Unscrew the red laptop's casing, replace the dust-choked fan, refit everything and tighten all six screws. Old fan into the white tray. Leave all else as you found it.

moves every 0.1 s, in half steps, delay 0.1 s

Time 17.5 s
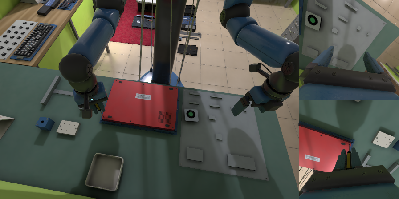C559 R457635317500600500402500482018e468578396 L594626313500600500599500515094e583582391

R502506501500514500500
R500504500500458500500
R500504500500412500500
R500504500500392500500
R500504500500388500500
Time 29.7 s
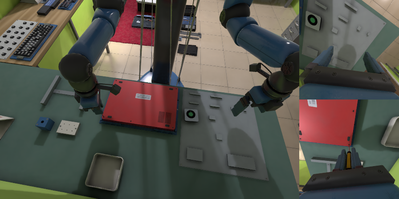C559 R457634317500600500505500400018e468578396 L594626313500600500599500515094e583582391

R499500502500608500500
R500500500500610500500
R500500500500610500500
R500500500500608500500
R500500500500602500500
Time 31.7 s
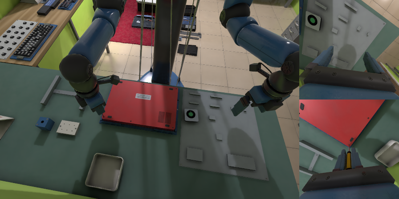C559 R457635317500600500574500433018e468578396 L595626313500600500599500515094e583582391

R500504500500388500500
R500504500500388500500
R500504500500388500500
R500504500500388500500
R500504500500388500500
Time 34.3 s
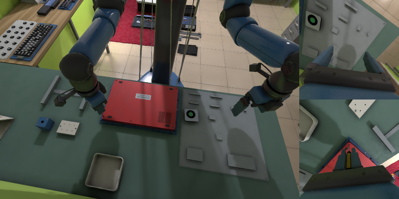C559 R457634317500600500446500584018e468578396 L594626313500600500599500515094e583582391

R500498500501610498500
R500500500501608498500
R500500500502608501500
R500500500502610501500
R500498500500610500500
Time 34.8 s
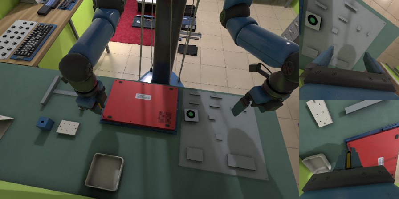C559 R457634317500600500546500589018e468578396 L594626313500600500599500515094e583582391

R500498500500610500500
R500500500500610500500
R500500500500608500500
R499500502500608500500
R499498502500610500500
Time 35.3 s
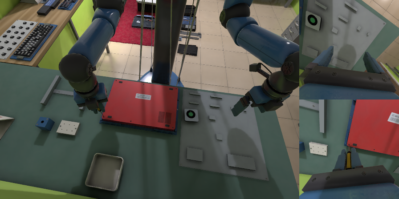C559 R457634317500600500599500515018e468578396 L594626313500600500599500515094e583582391

R500498500500610500500
R500500500500608500500
R500500500500608500500
R499500502500610500500
R499500502500610500500
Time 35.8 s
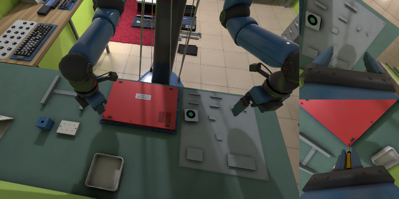C559 R457634317500600500563500422018e468578396 L594626313500600500599500515094e583582391

R500498500500608500500
R500498500500608500500
R500500500500610500500
R500500500500610500500
R500500500500610500500
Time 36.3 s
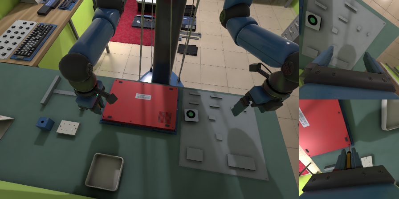C559 R457634317500600500455500411018e468578396 L594626313500600500599500515094e583582391

R502500501500608500500
R501500503500608500500
R499500502500602500500
R500504500500564500500
R500506500500514500500
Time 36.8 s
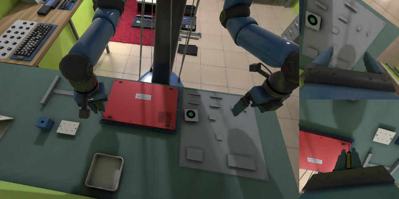C559 R457634317500600500401500487018e468578396 L594626313500600500599500515094e583582391

R500504500500456500500
R500504500500412500500
R500504500500394500500
R500504500500390500500
R500504500500388500500
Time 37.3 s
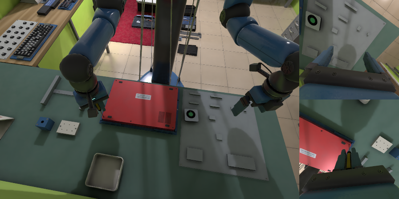C559 R457635317500600500426500433018e468578396 L595626313500600500599500515094e583582391

R500504500500388500500
R500504500500388500500
R500504500500388500500
R500504500501388498500
R500504500501388498500
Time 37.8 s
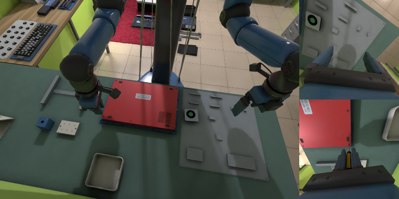C559 R457635317500600500521500402018e468578396 L595626313500600500599500515094e583582391

R500504500500388500500
R500504500500388500500
R500504500500388500500
R499504502500388500500
R499504502500388500500
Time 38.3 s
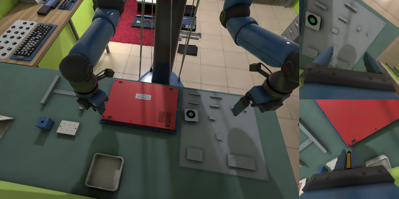C559 R457635317500600500591500459018e468578396 L595626313500600500599500515094e583582391

R500504500500388500500
R500504500500388500500
R499504502500390500500
R499504502500390500500
R500504500500388500500
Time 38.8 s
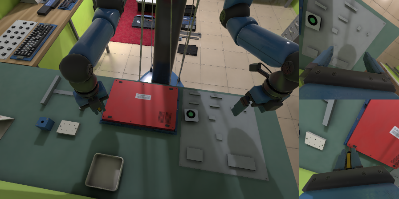C559 R457635317500600500581500558018e468578396 L595626313500600500599500515094e583582391

R500504500500388500500
R499504502500388500500
R499504502500388500500
R500504500500388500500
R500504500500388500500
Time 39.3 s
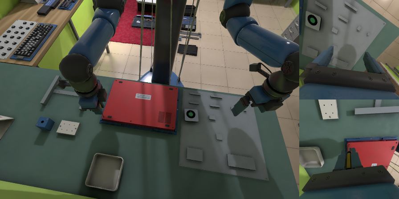C559 R457635317500600500490500600018e468578396 L595626313500600500599500515094e583582391

R499504502500388500500
R499504502500388500500
R500504500500396500500
R500504500500436500500
R500504500500476500500
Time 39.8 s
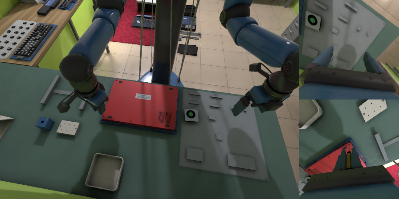C559 R457635317500600500408500539018e468578396 L595626313500600500599500515094e583582391

hold
hold
R499498502
R499494502500506500500
R500494500500546500500
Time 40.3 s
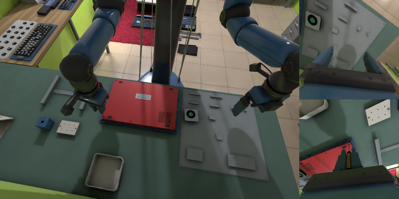C559 R457634317500600500407500537018e468578396 L594626313500600500599500515094e583582391

R500498500500588500500
R500500500500604500500
R500500500500608500500
R500498500500610500500
R500498500500608500500
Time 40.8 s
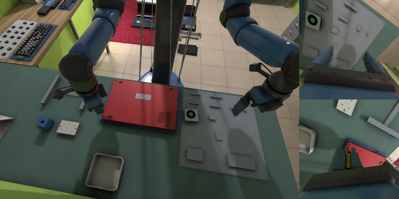C559 R457634317500600500476500597018e468578396 L594626313500600500599500515094e583582391

R500500500500608500500
R500500500500610500500
R500500500502608501500
R500500500502608501500
R500498500500610500500
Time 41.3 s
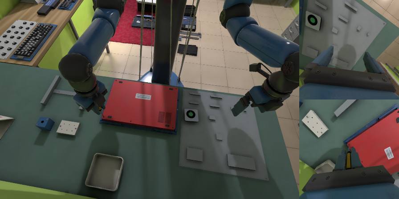C559 R457634317500600500571500570018e468578396 L594626313500600500599500515094e583582391

R500498500500610500500
R500500500500610500500
R500500500500608500500
R499498502500608500500
R499498502500610500500
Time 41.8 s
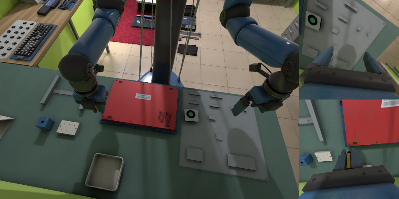C559 R457634317500600500597500474018e468578396 L594626313500600500599500515094e583582391

R500500500500610500500
R500500500500610500500
R500500500500608500500
R500500500500608500500
R500498500500608500500
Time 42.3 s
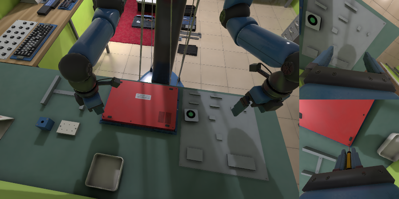C559 R457634317500600500526500403018e468578396 L594626313500600500599500515094e583582391

R501498503500610500500
R501500503500610500500
R500500500500608500500
R500500500500608500500
R500502500500602500500
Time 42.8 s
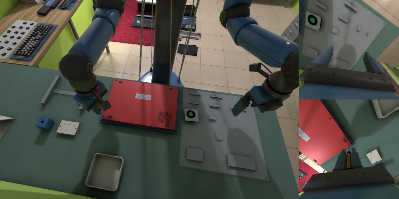C559 R457634317500600500438500422018e468578396 L594626313500600500599500515094e583582391

R500504500500564500500
R500506500500514500500
R500504500500456500500
R499504502500412500500
R500504500500394500500
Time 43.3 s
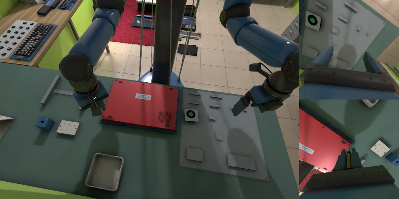C559 R457635317500600499434500425018e468578396 L595626313500600500599500515094e583582391

R500504500500390500500
R500504500500388500500
R499504502500388500500
R499504502500388500500
R500504500500388500500
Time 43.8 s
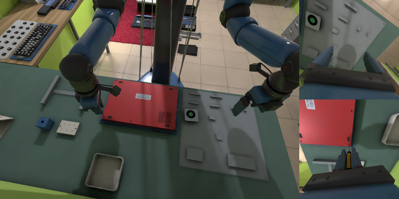C559 R457635317500600499521499402018e468578396 L595626313500600500599500515094e583582391

R500504500500388500500
R500504500500388500500
R500504500500388500500
R500504500500388500500
R500504500500388500500
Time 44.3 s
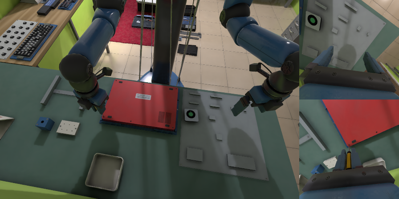C559 R457635317500600500598500479018e468578396 L595626313500600500599500515094e583582391

R500504500500390500500
R499504502500390500500
R499504502500388500500
R500504500500388500500
R500504500500388500500
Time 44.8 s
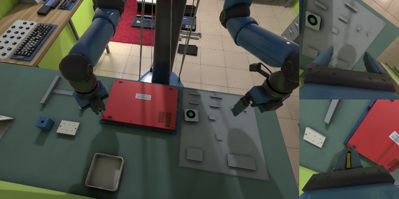C559 R457635317500600500575500566018e468578396 L595626313500600500599500515094e583582391

R500504500500388500500
R499504502500388500500
R499504502500388500500
R499504502500388500500
R500504500500388500500
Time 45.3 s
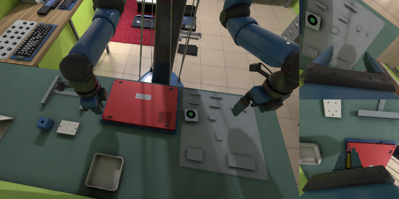C559 R457635317500600500480500598018e468578396 L595626313500600500599500515094e583582391

R500504500500388500500
R499504502500388500500
R501504503500396500500
R502504501500436500500
R500504500501476498500
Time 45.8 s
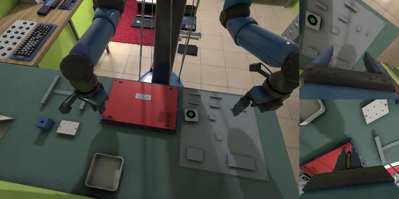C559 R457635317499600500408500539018e468578396 L595626313500600500599500515094e583582391

hold
hold
R500498500
R500494500
R500488500
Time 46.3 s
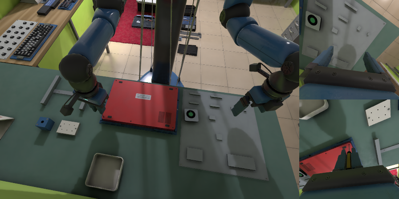C559 R457634317500600500406500535018e468578396 L594626313500600500599500515094e583582391

R499484502
R501482503
R501484503
R501490503
hold
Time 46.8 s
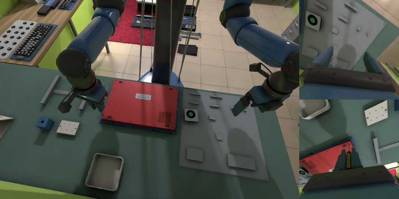C559 R457630317500600500406500534018e468578396 L594626313500600500599500515094e583582391

hold
hold
R492500499500520500500
R484500496500542500500
R479498494500558500500
R473498491499568502500
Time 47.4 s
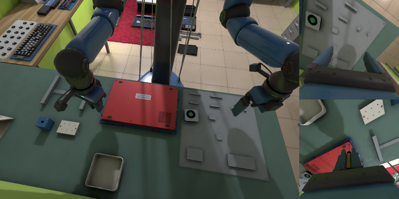C559 R455630316501600500415500553018e467578395 L595626313500600500599500515094e583582391

R471500491499572502500
R473500491500574500500
R473500491500574500500
R473498491500574500500
R473498491500574500500
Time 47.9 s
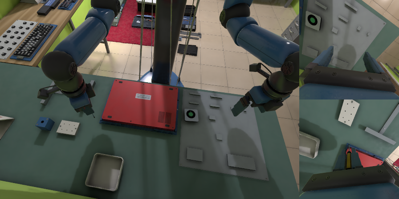C559 R447630314500600500470500595018e464576392 L594626313500600500599500515094e583582391

R473500493500574500500
R473500491500572500500
R473500491500572500500
R473502491500574500500
R473502491500574500500
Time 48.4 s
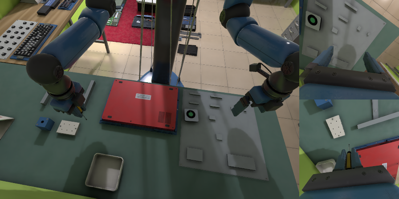C559 R441631312500600500532500595018e461574389 L594626313500600500599500515094e583582391

R473502491500574500500
R474504494502574501500
R474504494502572501500
R473504491499572502500
R473506491499574502500
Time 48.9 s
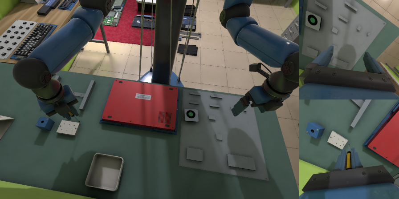C559 R433632309500600500586500551018e458571385 L594626313500600500599500515094e583582391

R475506492500572500500
R479506494500560500500
R484504496500544500500
R493502497500524500500
R498500499
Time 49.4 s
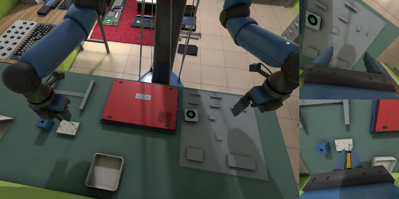C559 R427634307500600500600500492018e454568382 L594626313500600500599500515094e583582391

hold
hold
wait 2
R500504504
R501510507
R501510507
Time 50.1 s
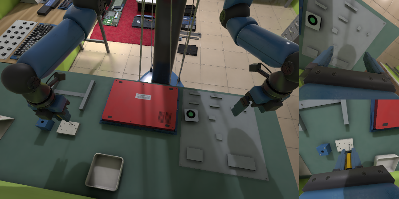C559 R427634308500600500600500491018e454568382 L594626313500600500599500515094e583582391

R501508503500502500500
R500506500
R500504500
R500504500
hold
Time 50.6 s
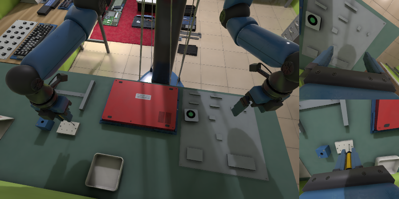C559 R427637308500600500599500490018e454569383 L594626313500600500599500515094e583582391

R500502500
hold
hold
hold
R500502500
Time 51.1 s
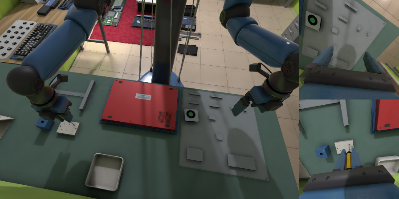C559 R427637308500600500599500490018e454569382 L595626313500600500599500515094e583582391

R500500500
R500498500
R500496500
R500494500
hold
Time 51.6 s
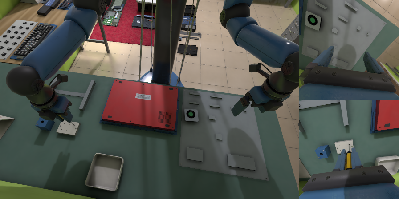C559 R427637308500600500599500490018e454569382 L594626313500600500599500515094e583582391

hold
R500500500
R500502500
R500504500
R500504500
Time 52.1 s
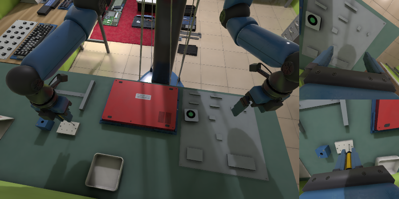C559 R427637308500600500599500490018e454569382 L594626313500600500599500515094e583582391

hold
hold
hold
hold
R500500500
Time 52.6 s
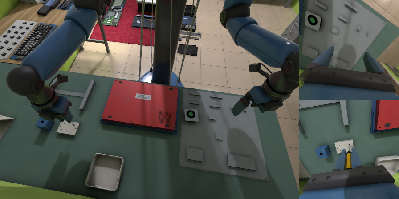C559 R427637308500600500599500490018e454568382 L595626313500600500599500515094e583582391

R500496500
hold
R500496500
hold
R499498502
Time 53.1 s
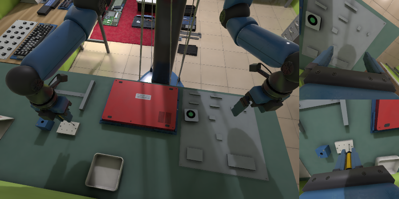C559 R427636308500600500599500490018e454569382 L594626313500600500599500515094e583582391

R499500502
R500502500
R500504500
hold
R500502500
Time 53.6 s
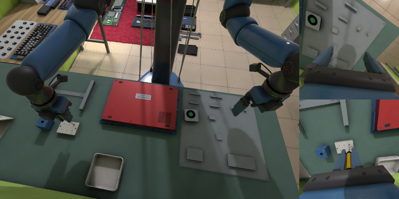C559 R427637308500600500599500490018e454568382 L594626313500600500599500515094e583582391

hold
hold
R499500502
R499496502
hold
